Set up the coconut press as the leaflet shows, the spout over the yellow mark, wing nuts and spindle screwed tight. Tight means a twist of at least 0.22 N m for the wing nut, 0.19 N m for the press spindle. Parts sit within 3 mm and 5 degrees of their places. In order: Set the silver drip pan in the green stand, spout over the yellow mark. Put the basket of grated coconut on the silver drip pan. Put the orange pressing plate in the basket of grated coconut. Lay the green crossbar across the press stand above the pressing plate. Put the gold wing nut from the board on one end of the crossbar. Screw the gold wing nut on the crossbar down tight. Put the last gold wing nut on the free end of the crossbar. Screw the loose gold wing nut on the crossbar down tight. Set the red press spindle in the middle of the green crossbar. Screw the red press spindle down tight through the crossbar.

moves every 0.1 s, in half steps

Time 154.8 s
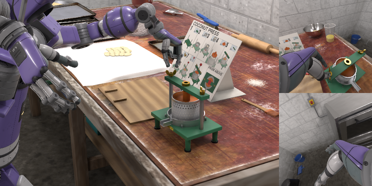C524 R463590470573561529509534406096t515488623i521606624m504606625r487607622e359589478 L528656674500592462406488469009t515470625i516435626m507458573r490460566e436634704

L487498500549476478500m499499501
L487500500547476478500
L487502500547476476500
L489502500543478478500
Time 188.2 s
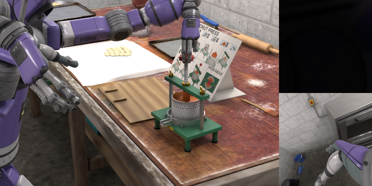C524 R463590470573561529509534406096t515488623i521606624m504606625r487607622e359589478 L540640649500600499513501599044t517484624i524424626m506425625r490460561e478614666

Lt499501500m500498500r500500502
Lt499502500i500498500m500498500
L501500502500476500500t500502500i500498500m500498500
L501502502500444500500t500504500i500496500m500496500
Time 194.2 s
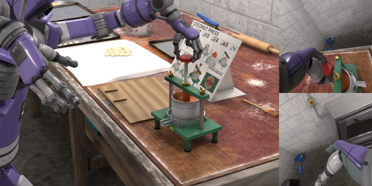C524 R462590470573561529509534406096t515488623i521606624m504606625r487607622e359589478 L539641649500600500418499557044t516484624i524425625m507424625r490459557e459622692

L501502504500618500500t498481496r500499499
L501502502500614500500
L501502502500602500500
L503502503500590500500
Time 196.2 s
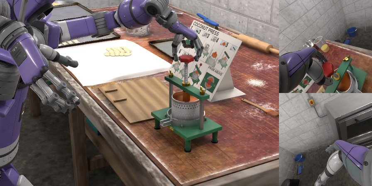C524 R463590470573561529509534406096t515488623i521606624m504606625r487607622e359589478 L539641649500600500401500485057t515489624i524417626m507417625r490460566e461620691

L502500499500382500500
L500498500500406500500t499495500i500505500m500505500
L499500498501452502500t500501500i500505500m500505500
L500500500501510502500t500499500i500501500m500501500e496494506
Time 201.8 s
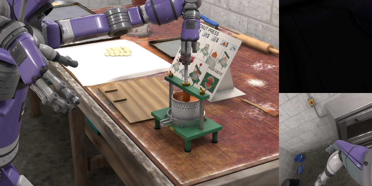C524 R463590470573561529509534406096t515488623i521606624m504606625r487607622e359589478 L540642649500600500514500599048t517485624i524422625m506422626r490458556e477612668

L500502500500440500500t500505500i500495500m500495500r500501501e455536580
L499500503497420499500t499504500r500501505
L496500501498402501500r500501506
L497500499498388501500r500501506
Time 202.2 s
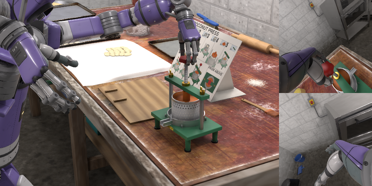C524 R463590470573561529509534406096t515488623i521606624m504606625r487607622e359589478 L540642650500600501463499593057t516489624i524417625m506417626r490459560e467619684

L499498496497382499500t499500500r500501505
L499498498499384498500
L499500498499384498500r500500502
L501500497497382499500e499486503
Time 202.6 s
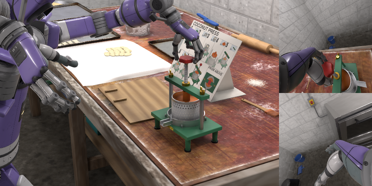C524 R463590470573561529509534406096t515488623i521606624m504606625r487607622e359589478 L539642649499600501406499534058t515490624i524417625m506417626r490460565e458620693

L502500499497382499500
L502498499499382498500t500497500i500503500m500504500r500500501
L501500497500384500500t500495500i500505500m500505500
L501500497500394500500i500505500m500506500
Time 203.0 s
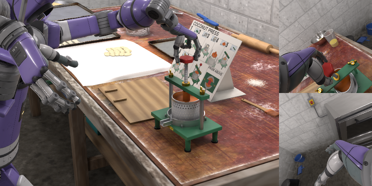C524 R463590470573561529509534406096t515488623i521606624m504606625r487607622e359589478 L540642649500600499411500454052t515487624i524420625m506420626r490460566e465618687

L499500498503434501500t500496500i500505500m500506500
L498500501503484501500t500500499i500501500m500501500
L499500503501546502500t500494500i499502500m500503499r500500499e475496530
L498502501501592502500t501486498i499505499m500506498r500500497
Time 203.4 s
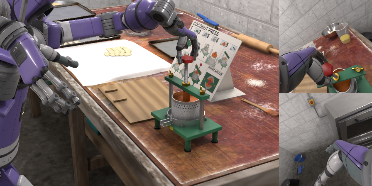C524 R463590470573561529509534406096t515488623i521606624m504606625r487607622e359589478 L540642649500600500420500440048t515486624i524423625m506423626r490460566e467618684

L498502501500612500500t501479497i499509499m500509497
L501502502498618501500t500481497r500500497
L501502502498618501500t499480496i499511498m500512497r500500497
L501502502500616500500r500500497
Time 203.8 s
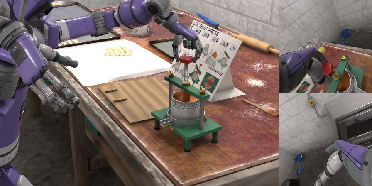C524 R463590470573561529509534406096t515488623i521606624m504606625r487607622e359589478 L539642649499600500402499518044t516483624i524424625m506424625r490460562e458619693

L501502502500616500500r500500497
L501502502498618501500t499480496r500500497e529498474
L501502504498622501500
L501502504497616499500m500511497r500499498
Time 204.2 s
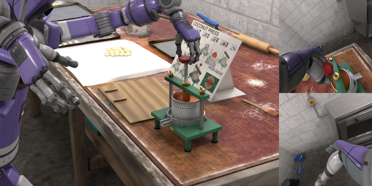C524 R463590470573561529509534406096t515488623i521606624m504606625r487607622e359590478 L539642649500600501446499584044t517483624i524424625m506425625r490460558e463619688

L503502501497604499500
L503502501500590500500
L503502501500574500500t498487498i499507499m500507498
L501500502500544500500t499497500i500502500m500502500
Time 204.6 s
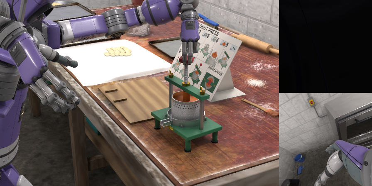C524 R462590470573561529509534406096t515488623i521606624m504606625r487607622e359589478 L539642649500600500508500600044t517483624i524424625m506424625r490459557e476613672

Lt500501500i500499500m500499500
Lt499501500i500499500m500499500
L501502502501488502500t499502500i500499500m500499500
L502502499501458502500t499503500i500499500m500499500
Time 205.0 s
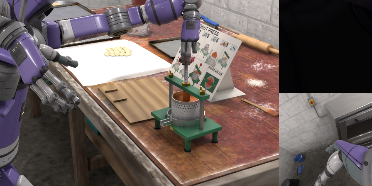C524 R463590470573561529509534406096t515488623i521606624m504606625r487607622e359589478 L540642649500600500512500599048t517485624i524422625m506422626r490459557e477612670

L500500500500432500500t500505500i499495500m500495500r500501503e448536585
L498500501499410498500t499504500i499495500r500501505
L496500501497396499500i500497500r500501506
L497500499497388499500r500500505
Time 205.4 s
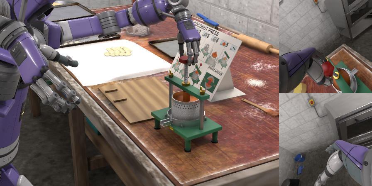C524 R463590470573561529509534406096t515488623i521606624m504606625r487607622e359590478 L540643649500600501454499589057t516489624i523417625m506417626r490460562e465619687

L499498498497384499500t499500500
L501500497497384499500r500500502
L499500498497382499500
L499500498497382499500e510486492
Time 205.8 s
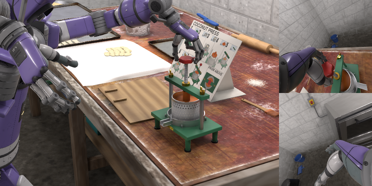C524 R463590470573561529509534406096t515488623i521606624m504606625r487607622e359589478 L539643649500600500403499526058t515489624i524417625m506417626r490460565e457619694

L501498497500384500500
L501498497500382500500t500495500i500505500m500505500
L501500497500382500500
L500500500502408499500t500495500i500505500m500505500
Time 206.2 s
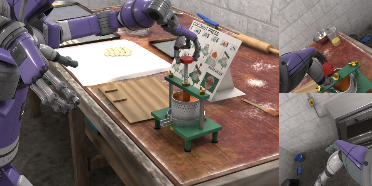C524 R463590470573561529509534406096t515488623i521606624m504606625r487607622e359589478 L540642649500600499415500447051t515486624i524421625m506421626r490460566e466617686

L500500500503450501500t500501500i500505500m500505500
L500500500501484502500t500497500i500501500m500501500
Lt501490499i499503500m500504499r500499498
Lt501482497i499506499m500506498r500500497
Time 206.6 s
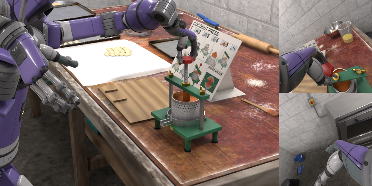C524 R463590470573561529509534406096t515488623i521606624m504606625r487607622e359589478 L540642649501600500429500430047t515485625i524424626m506423626r490460565e469617681

L500502500501526502500t501480496i499508498m500509497r500500497e484494521
L501502502501570502500t501479496i499511498m500511497r500500497
L499502503500604500500r500500497
L499502503500614500500r500500497
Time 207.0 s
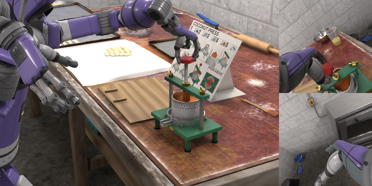C524 R463590470573561529509534406096t515488623i521606624m504606625r487607622e359589478 L539642649500600500407500464044t515484624i524425625m506424625r490460561e463617688

L501502502500618500500t501479496r500500497
L501502502498618501500
L501502502497618499500r500499498e490504508
L501502502497618499500
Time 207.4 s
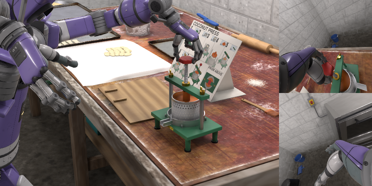C524 R463590470573561529509534406096t515488623i521606624m504606625r487607622e359589478 L539642649499600501410499544044t516484624i524425625m506424625r490459558e457619694

L501502502498620501500
L501502502498620501500t499479496r500499499
L501502502499614498500
L503502501499600498500
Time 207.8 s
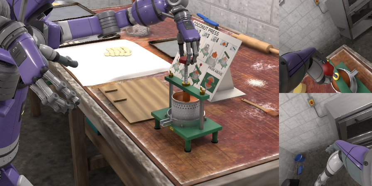C524 R463590470573561529509534406096t515488623i521606624m504606625r487607622e359589478 L539642649500600500471500596044t516483624i524424625m506424625r490458556e468618683

L503502501500588500500t499481497i499510499m500509498r499499499
L503502501501562502500t499492499i500505499m500504499r500499500
L500502500500528500500t500501500i500501500m500501500r500501500
Lt500501500i500499500m500499500
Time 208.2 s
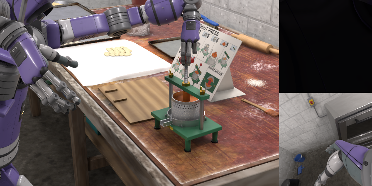C524 R463590469573561529509534406096t515488623i521606624m504606625r487607622e359589478 L539642649500600499514501599046t517484624i525424625m507423625r490457556e477612669

L501502502t499501500i499498500m500498500r500501500
L503502501503476501500t499502500i499498500m500498500
L502502499501444502500t499504500i500497500m500497500e459530573
L499500503500420500500t499505500i500496500m500496500r500501504
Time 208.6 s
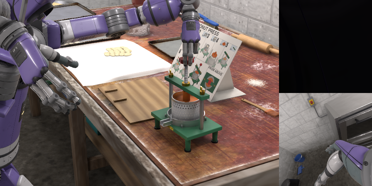C524 R463590469573561529509534406096t515488623i521606624m504606625r487607622e359589478 L540643649500600501496499600051t516487625i524421626m507421625r490458556e473615675

L496498501498402501500t499503500r500501505
L498496501497388499500t499501500r500501506
L499500498497384499500r500500506
L499500498499382498500
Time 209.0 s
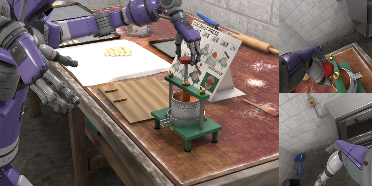C524 R463590470573561529509534406096t515488623i521606624m504606625r487607622e359590478 L540643649499600501429499571057t515490625i524418626m507418625r490460563e460619691

L499500496499384498500
L499498498499382498500r500500501e495486504
L499500498497380499500
L502498499499380498500t500497500i500503500m500503500
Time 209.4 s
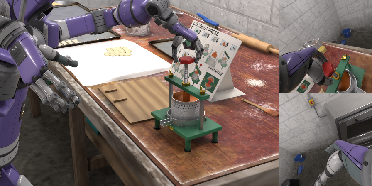C524 R462590470573561529509534406096t515488623i521606624m504606625r487607622e359589478 L539643649500600500400500495057t515490625i524418626m507418625r490460566e459617693

L502502499500384500500t500495500i500505500m500505500
L501498497500390500500i500505500m500505500e558490436
L499500498502428499500t499500500i500505500m500505500
L500500500503480501500t500498500i500501500m500501500
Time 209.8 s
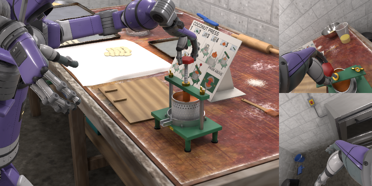C524 R463590470573562529509534406096t515488623i521606624m504606625r487607622e359589478 L540643649501600499427500432049t515486625i524423626m507423626r490460566e468616682

L498500501501540502500t501491499i500503499m499503499r500500499
L498502501501588502500t501483498i499506499m499506498r500500497
L499502503500612500500t501480497i499508499m500508498
L499502503500618500500m500508498r500500497e448504551
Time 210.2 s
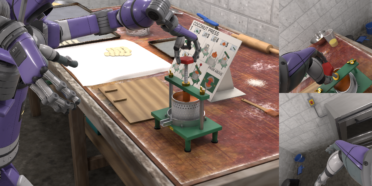C524 R462590470573561529509534406096t515488623i521606624m504606625r487607622e359589478 L539643649500600500403500474044t517484624i524424625m506424625r490460563e462617690

L501502502500618500500t499480496i499511498m500511497r500500497
L501502502498620501500
L501502504498618501500t498480496r500500497
L501502504497614499500
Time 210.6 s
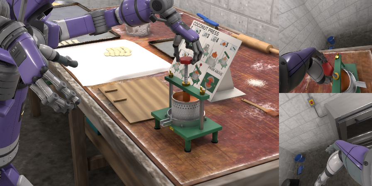C524 R463590470573561529509534406096t515488623i521606624m504606625r487607622e359589478 L539643649499600501416499554044t517483625i524425625m506424625r490460560e458618694

L501502504497614499500r500499497
L503502503500616500500
L503502503500606500500
L503502503500592500500t496480496r500499499
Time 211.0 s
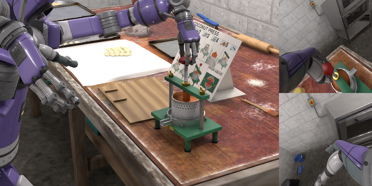C524 R462590470573561529509534406096t515488623i521606624m504606625r487607622e359589478 L539643649500600501478500598044t517483624i524424625m506424625r490459557e469617682

L503502501500580500500t497486498i499508499m500507499
L503500501500550500500t499496500i500503500m500502500
Lt500501500i500499500m500500499r500501501
Lt500501500m500499500
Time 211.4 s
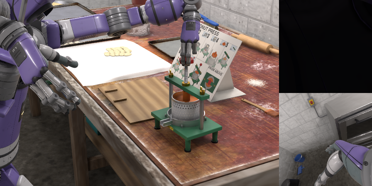C524 R463590470573561529509534406096t515488623i521606624m504606625r487607622e359589478 L539643649500600500514500599046t518484625i525423625m506423625r490458557e477612669

L501502502500492500500t500502500i499499500m500499500
L502502499500462500500t500503500i500499500m500498500e471520555
L500500500500432500500t499505500i500495500m500495500r500500502
L496500501498412501500t498504500i500495500m500496500r500501505
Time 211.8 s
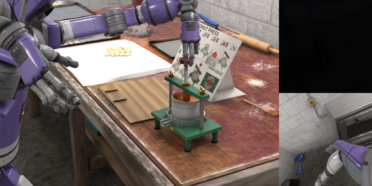C524 R463590470573561529509534406096t515488623i521606624m504606625r487607622e359589478 L540643649500600501490499599052t517487625i524420625m506420625r490459558e472615678

L498498501497398499500i499497500r500501506
L499500498497386499500r500501505
L499498498497388499500r500500503
L499500498497390499500r500500502e462490535
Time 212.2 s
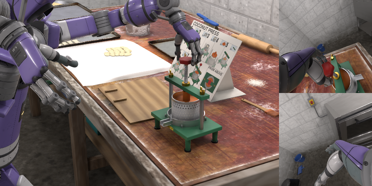C524 R463590470573561529509534406096t515488623i521606624m504606625r487607622e359589478 L540643649500600501424499565057t516490625i523417625m506417625r490460564e459619693

L499500498497388499500t499500500
L499500498499388498500r500500501
L499500498500386500500
L502500499500384500500t500497500i500504500m500504500
